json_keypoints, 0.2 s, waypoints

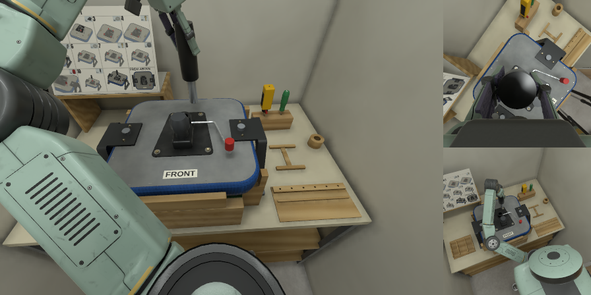R 760 48 1167, 22 -30 -93, -81 -59 0, 48. Base. Head -4 47. Camera 236 -5 1327, 68 -5 -73, -7 -100 0
{"arm": {"points": [733.6, 83.2, 1278.2, 787.3, 67.8, 1166.7, 732.2, 27.4, 1166.6]}, "base": [0.0, 0.0, 0.000], "head": [-0.069, 0.820]}

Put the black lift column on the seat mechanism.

{"arm": {"points": [719.6, 132.5, 1277.1, 770.2, 116.4, 1165.5, 724.1, 79.8, 1165.4]}}
